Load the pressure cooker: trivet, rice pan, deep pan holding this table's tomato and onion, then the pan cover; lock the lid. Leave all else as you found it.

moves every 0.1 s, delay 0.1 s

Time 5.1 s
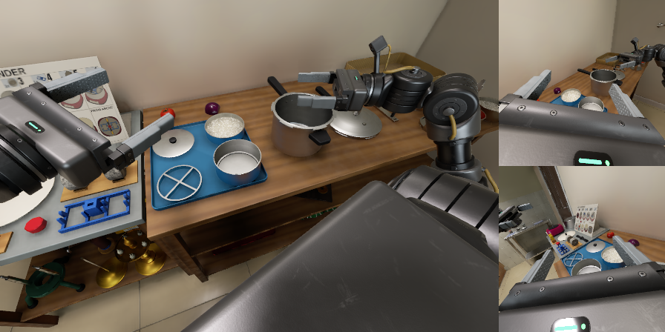C551 R528561358402507517517508598110e621603312 L461541315548507587583529452110e364544245 E465550

hold
B500500498
B500500494
B500500487
B500500480
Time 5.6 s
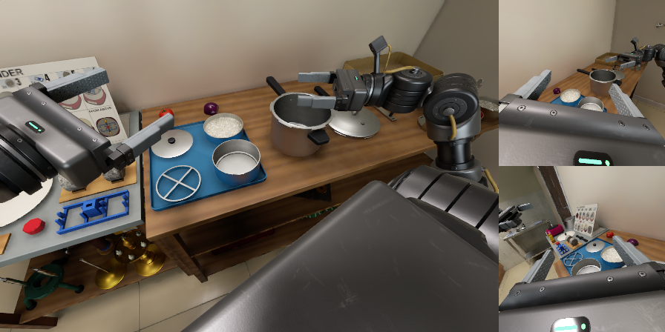C551 R528561358402507517517508598110e621603312 L461541315548507587583529452110e364544245 E465550

B500500474
R501500500 B500500469
B500500463
L501500500 B500500457
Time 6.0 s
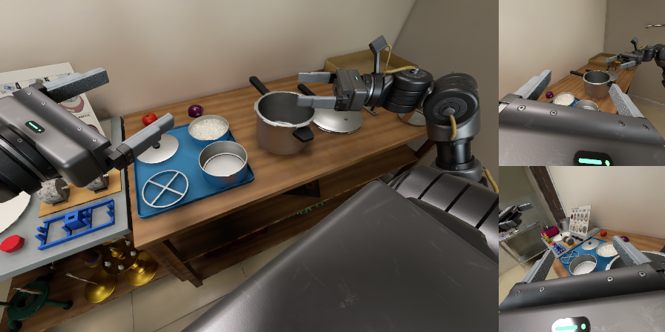C551 R528561358402507517517508598110e620603313 L461541315548507587583529452110e364544243 E465550

R501500500 B500500452
B500500447
B500500442
B500500438
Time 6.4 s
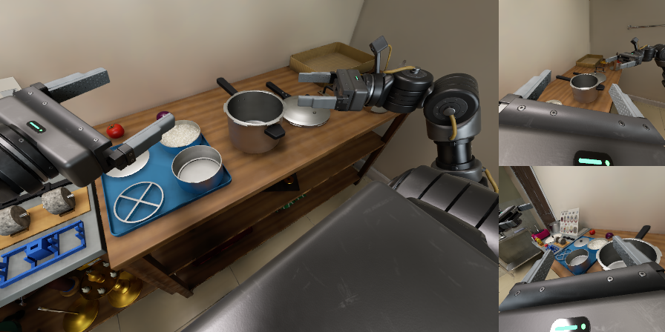C551 R529561358402507517517508598110e621603311 L461541315548507587583529452110e364544245 E465550

B500500434
R501500499 B500500429
B500500426
B500500423
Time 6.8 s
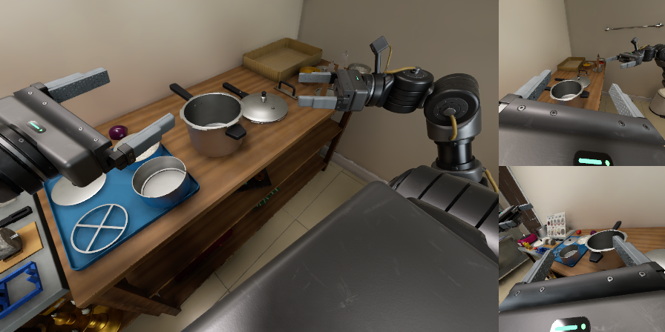C551 R529562358402507517517508598110e621603311 L461541315548507587583529452110e364544245 E465550

B500500421
L501500500 B500500419
B500500417
B500500415
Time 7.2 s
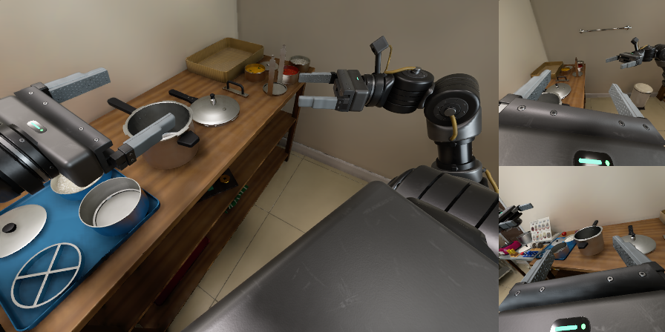C551 R529562358402507517517508598110e621603311 L462541315548507587583529452110e364544246 E465550

B500500415
B500500415
B500500415
B500500416
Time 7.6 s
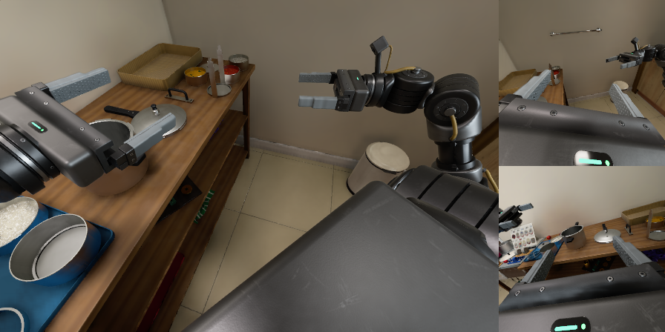C551 R529562358402507517517508598110e621603311 L462541315548507587583529452110e364544246 E465550

B500500417
B500500419
B500500420
B500500424
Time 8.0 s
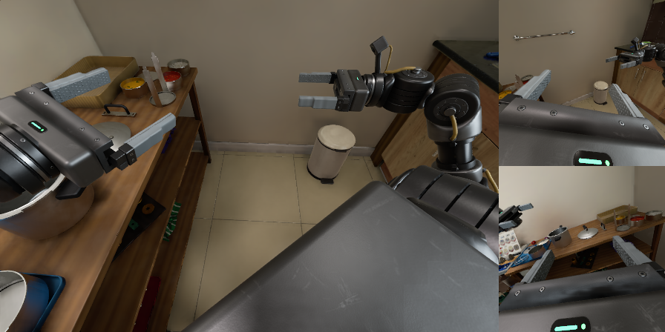C551 R529562358402507517517508598110e619603314 L462541315548507587583529452110e364544242 E465550

B500500428
B500500431
B500500434
B500500438
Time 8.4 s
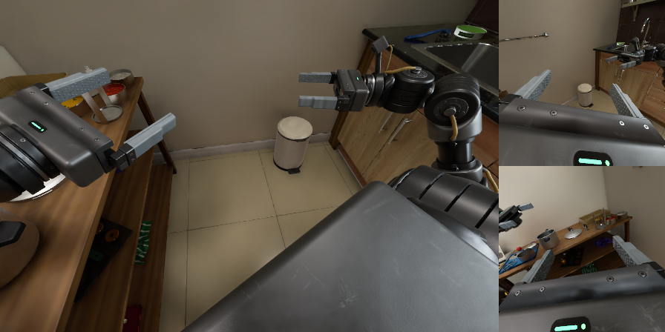C551 R529562358402507517517508598110e621603311 L462541315548507587583529452110e364544246 E465550

B500500442
L499499499 B500500449
R499499500 B500500454
B500500459
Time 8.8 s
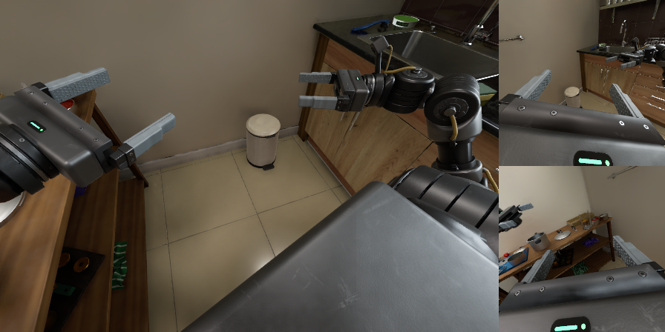C551 R529561358402507517517508598110e621603311 L461540315548507587583529452110e364543245 E465550

B500500464
R499500500 B500500470
B500500477
B500500483
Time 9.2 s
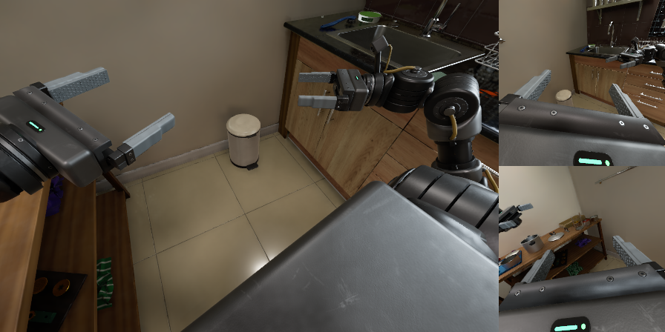C551 R528561358402507517517508598110e621603311 L461540315548507587583529452110e364543245 E465550

R498500499 L498500499 B500500489
hold
B505500499
R500500500 L500500500 B516500501
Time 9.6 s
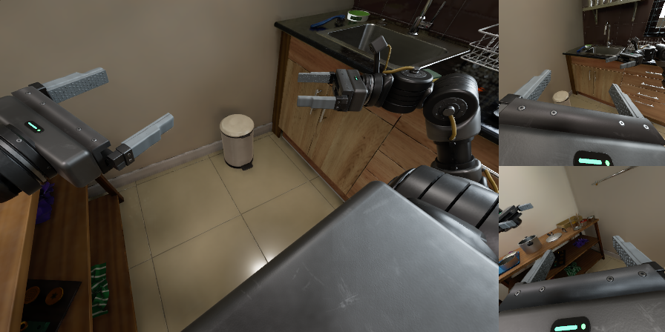C550 R528561358402507517517507598110e621603312 L461540315548507587583530452110e364544245 E465550

B529500501
B540500501
B549500500
B556500500
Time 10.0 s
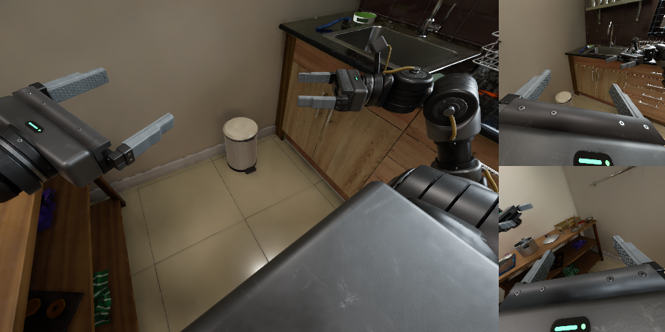C550 R528561358402507517517508598110e621603312 L461541315548507587583529452110e364544245 E465550

B561500500
B564500500
B564500500
B561500501
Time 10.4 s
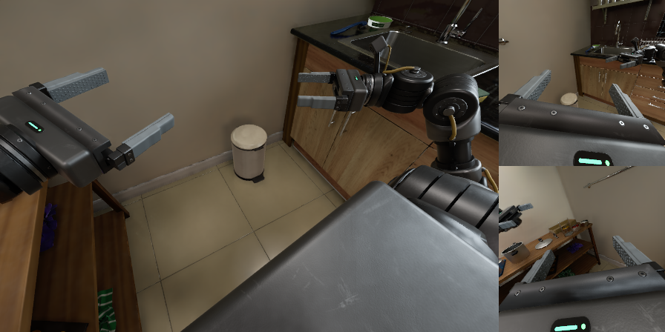C551 R528562358402507517517508598110e623603308 L461541315548507587583529452110e366543242 E465550

B557500501
B549500500
B541500500
B530500500
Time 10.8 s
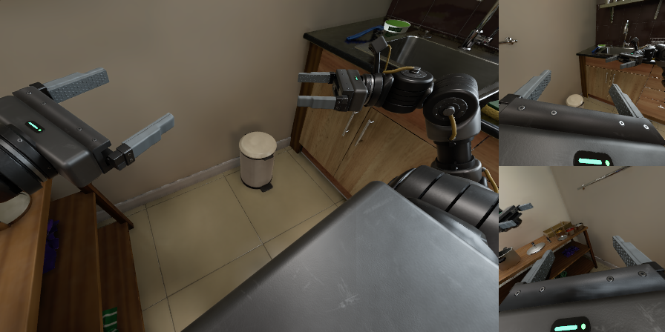C551 R528562358402507517517508598110e622603311 L461541315548507587583529452110e364544245 E465550

B518500500
B506500501
R502498497 B500500505
B499500511
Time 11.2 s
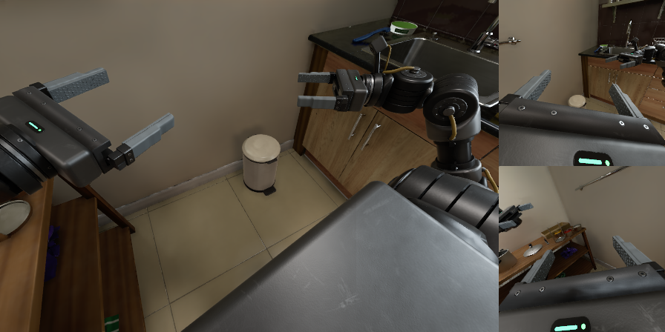C551 R528561358402507517517508598110e621603312 L461541315548507587583529452110e364544245 E465550

B499500519
B500500527
R498500500 B500500535
L499500499 B500500541
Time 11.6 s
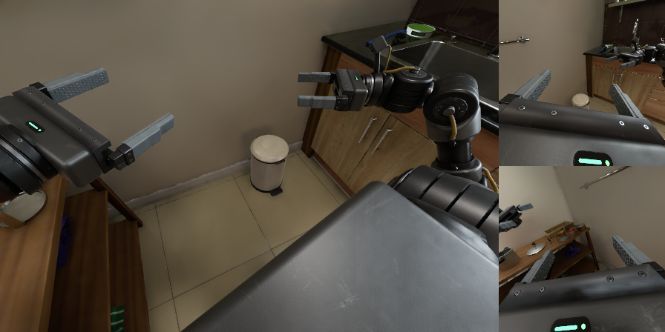C551 R528562358402507517517508598110e621603311 L461541315548507587583529452110e364544245 E465550

L499500499 B500500547
B500500553
B500500559
R499500500 B500500564
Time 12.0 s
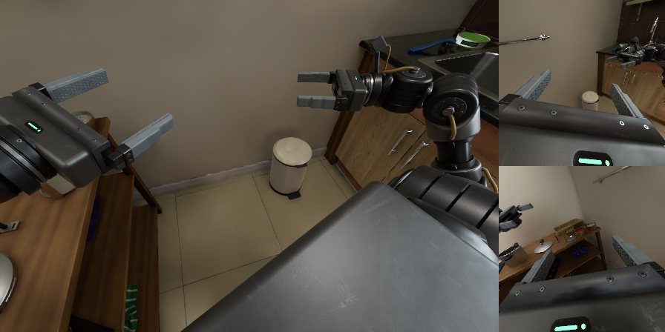C551 R528562358402507517517508598110e621603311 L461541315548507587583529452110e364544245 E465550

B500500568
L499500499 B500500572
B500500576
B500500579
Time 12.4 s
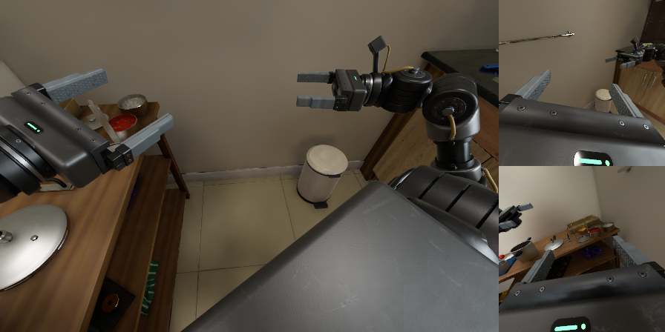C551 R528562358402507517517508598110e621603312 L461541315548507587583529452110e364544245 E465550

B500500580
B500500582
B500500583
R499499500 B500500584
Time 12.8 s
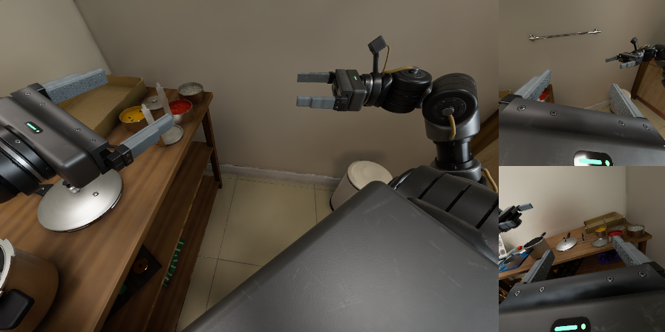C551 R528562358402507517517508598110e621603312 L461541315548507587583529452110e364544245 E465550

B500500583
B500500583
B500500580
R501500499 B500500578
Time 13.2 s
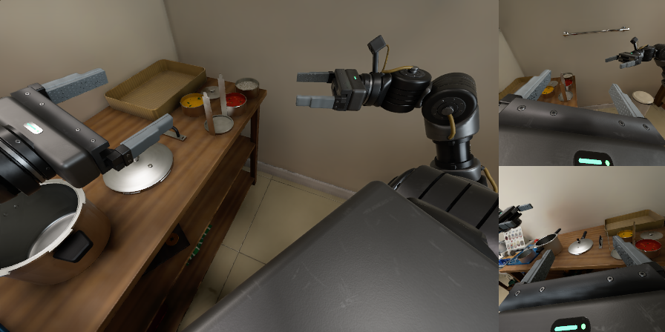C551 R528561358402507517517508598110e621603312 L461541315548507587583529452110e364544245 E465550

B500500576
B500500572
B500500567
B500500562
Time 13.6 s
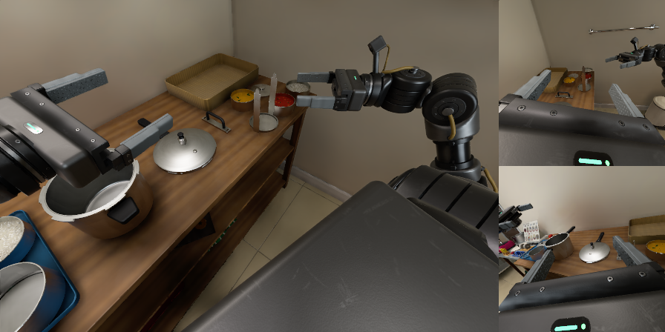C551 R528561358402507517517508598110e621603312 L461541315548507587583529452110e364544245 E465550

L501499500 B500500557
R501500500 B500500552
B500500546
B500500539
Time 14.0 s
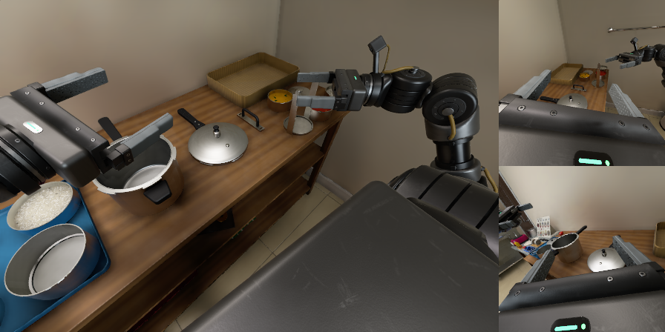C551 R528561358402507517517508598110e623603310 L461541315548507587583529452110e364544247 E465550

B500500532
R501500500 L501500500 B500500525
B500500518
R502500500 L501500500 B500500510
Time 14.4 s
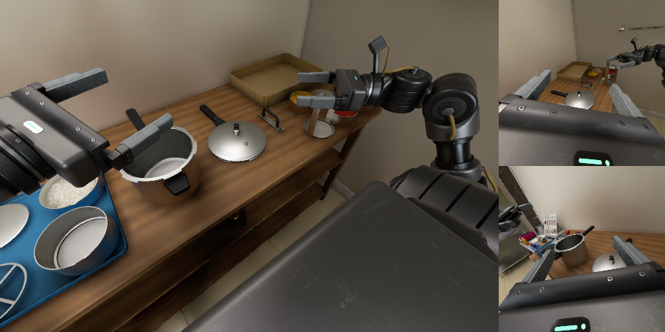C551 R528561358402507517517508598110e621603312 L461541315548507587583529452110e364544245 E465550

hold
hold
hold
E512500
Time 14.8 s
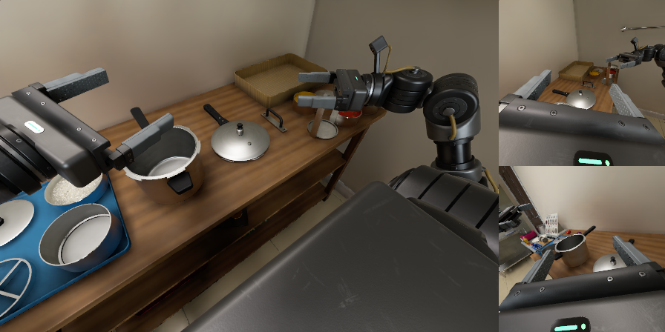C551 R529561358402507517517508598110e621603311 L461541315548507587583529452110e364544245 E465550

E538499
E571498
E601498
E619497
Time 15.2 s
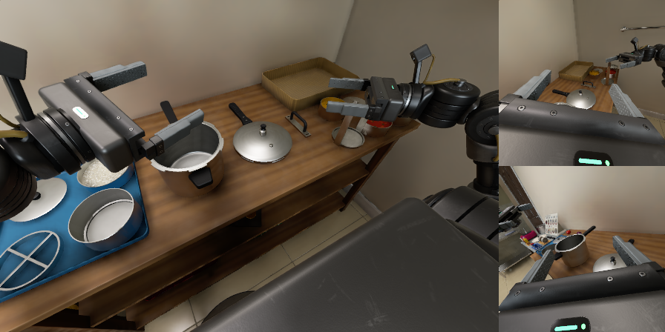C550 R566562344411507546546508588110e640603271 L488541323572507569564529429110e375544286 E482550

E619497
E601498
E568499
hold
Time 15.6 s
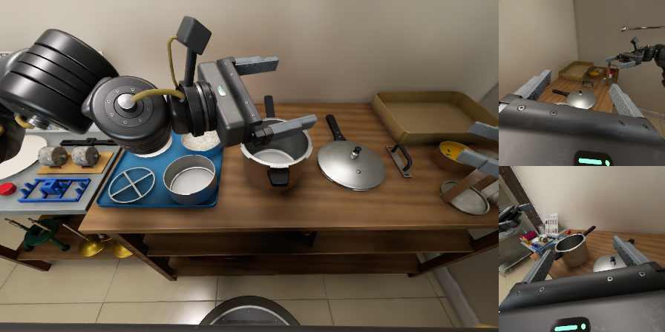C550 R604562311435507576576508564110e645603215 L524541320593507536533529410110e405544330 E505549

L499500500
hold
hold
hold
hold
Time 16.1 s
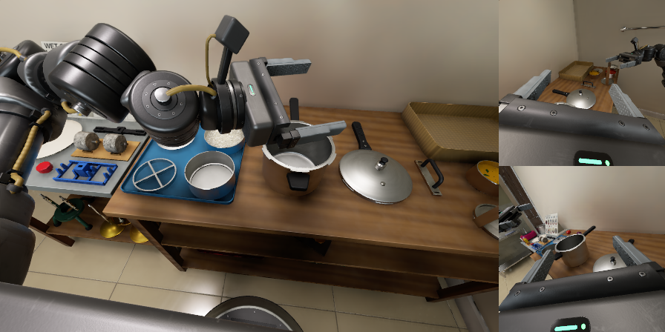C550 R608562306439507579579508560110e644603208 L529541319595507532528529409110e410544334 E508549

hold
L499503503500499502500
L495513512500498507500
L485529528500496515500e480488492
R499500501 L469545546499492523500e468480486
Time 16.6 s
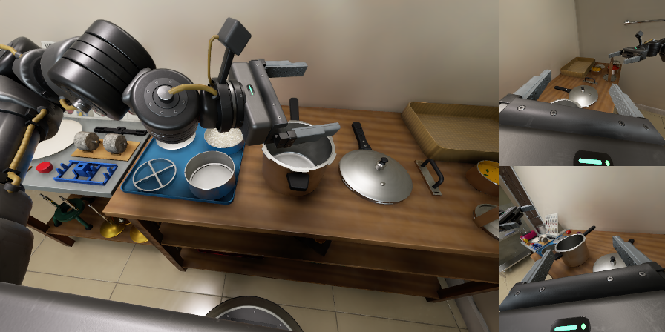C550 R608562306439507579579508560110e644603208 L524549327591521536528534410110e406542333 E508549

L447557561496488530500e460475480
L422562566491485533500e454474473
L396562563484482534500e447473465
L378556550478479530500e449476460
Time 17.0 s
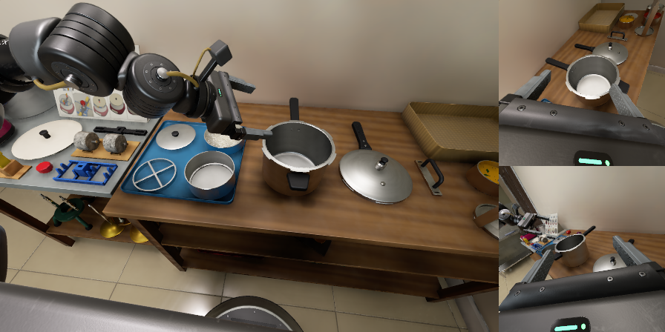C550 R608562306439507579579508560110e644603208 L495572351567559545530534411110e387532321 E508549

L372547530475478524500e453483458
L379538510473478518500e457489459
L398528495474480511500e466494464
L422520487478484506500e475498471
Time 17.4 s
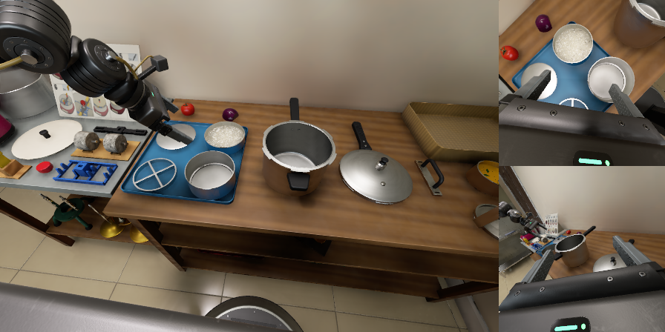C550 R608562306439507579579507560110e645603208 L446589357536588532551511414110e369527304 E508549

L449513487485489503500e484499480
L476506492492494502500
L493502497
hold
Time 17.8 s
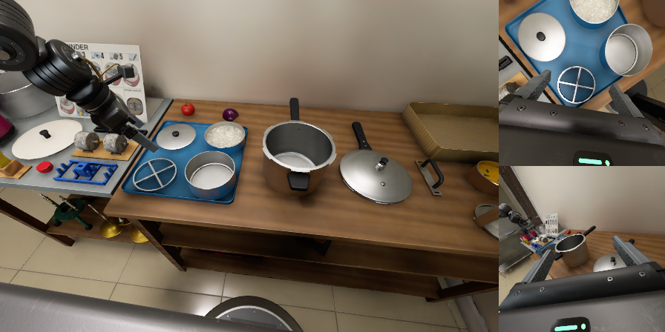C550 R608562306439507579579508560110e644603208 L432592354531593522560499420110e364528299 E508549

hold
hold
L500506500
L500514500500500500460
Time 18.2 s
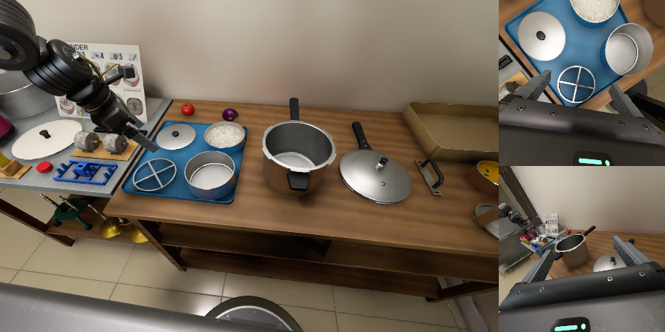C550 R608562306439507579579508560110e644603208 L432594354530593522560500420110e364528299 E508549

L500527500500500500460
L500538501501500500460
L500543500501500500460
L499542500500500500460
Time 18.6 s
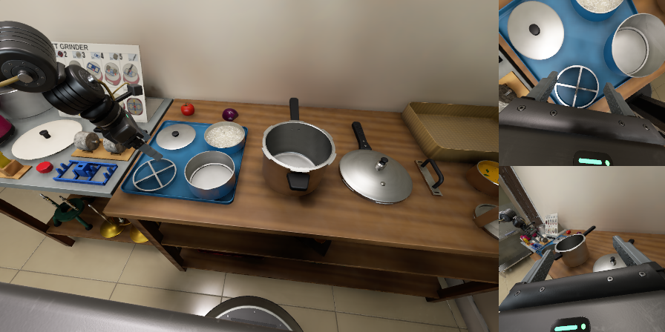C550 R608562306439507579579508560110e644603208 L432608354530593523559500420073e364535301 E508549

L499531500500500500460
L499520500500500500468
L500509500
hold
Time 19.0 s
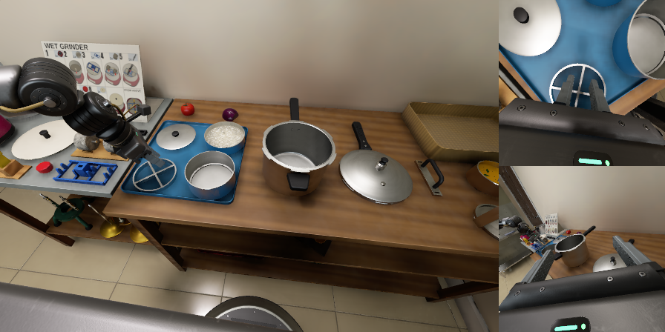C550 R608562306439507579579508560110e644603208 L432617354530593522559500419026e363540302 E508549

hold
hold
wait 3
L500508499
L501517499e502504503
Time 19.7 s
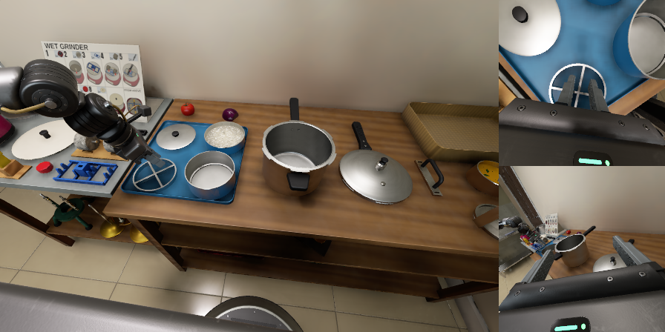C550 R608562306439507579579508560110e644603208 L432618354530593522559500419026e363540302 E508549

L500522500
L500522500
L500517499
L500509500500500500474
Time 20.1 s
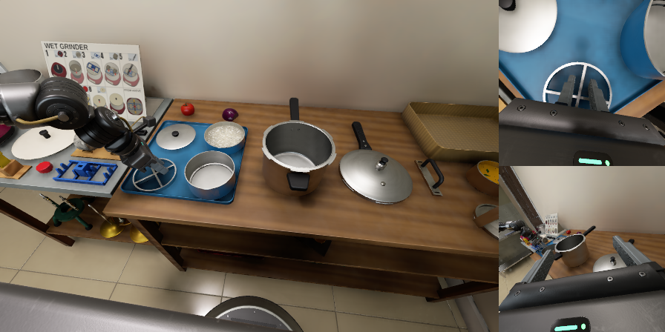C550 R608562306439507579579508560110e644603208 L432627353530593522559500419026e364544303 E508549

L500504500
L500502500
hold
hold
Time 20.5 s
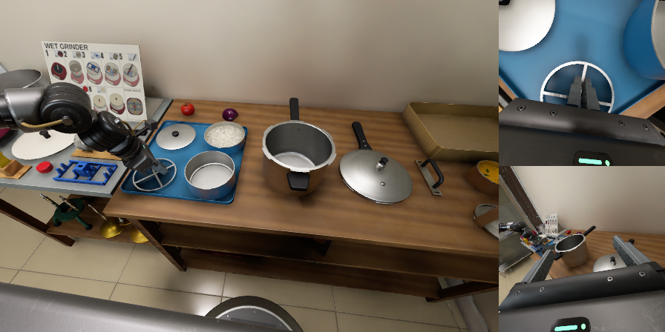C550 R608562306439507579579508560110e644603208 L432628354530593522559500420005e364544304 E508549

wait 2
L500496500
L500490500
L500482500
L500478500
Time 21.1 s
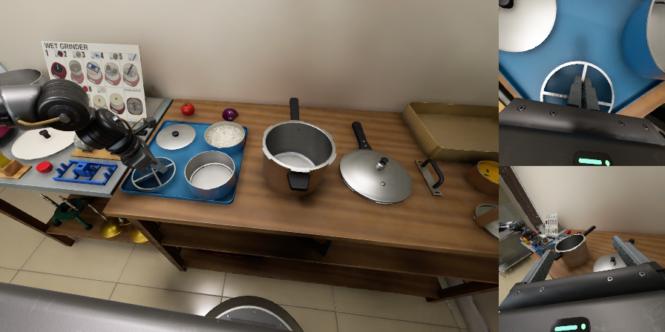C550 R608562306439507579579508560110e644603208 L432623354530593522559500420005e364542303 E508549

L500480499
L500486500
L500493500
hold
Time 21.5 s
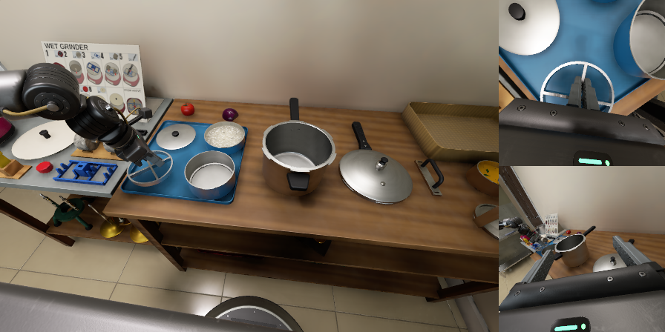C550 R608562306439507579579508560110e644603208 L432618353530593522559500420005e364540302 E508549

L500500500
hold
L500499500
L501493500
L502485500
L505472500
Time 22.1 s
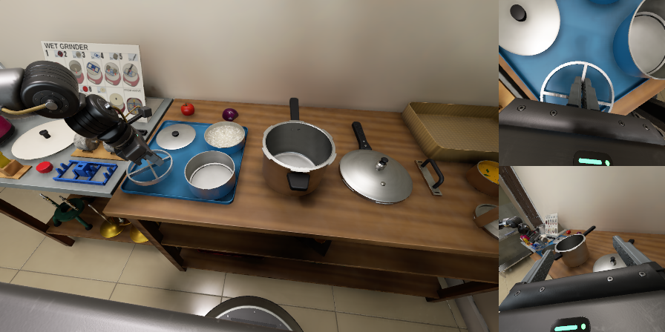C550 R608562306439507579579508560110e644603208 L433615353530593522559500420005e364539302 E508549

L510459500e506477501
L517452500e511470504
L524450500
L531453501500499501500
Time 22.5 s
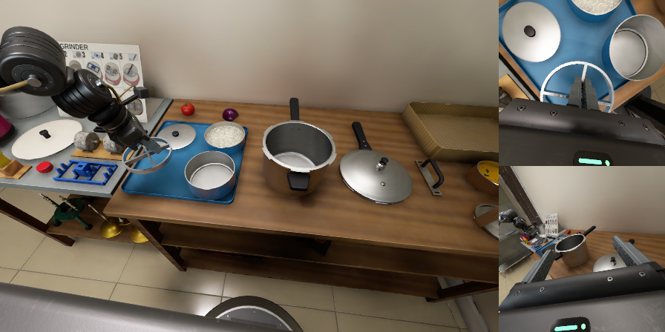C550 R608562306439507579579508560110e644603208 L438599354530593523559500420005e368528303 E508549

L536458502
L543464502
L548469501
L551474502e541473518
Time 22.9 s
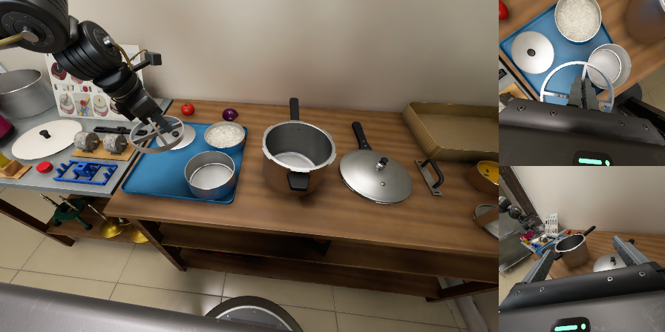C550 R608562306439507579579508560110e644603208 L456581354529593523560501420005e381516311 E508549

L554480502e544476518
L556485502e547480518
L557489502500499499500
L556494502
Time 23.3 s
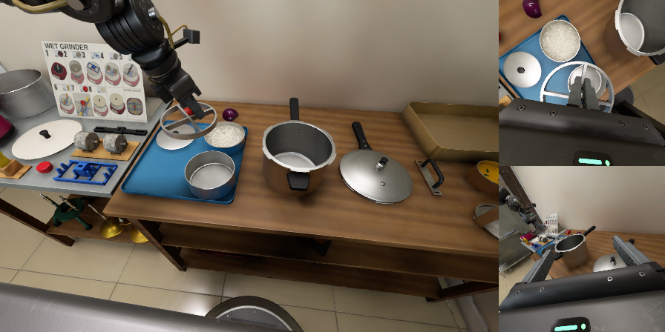C550 R608562306439507579579508560110e644603208 L480574355529593523561501421005e402507319 E508549

L556498502
L556502502501500500500
L557506502
L557510502
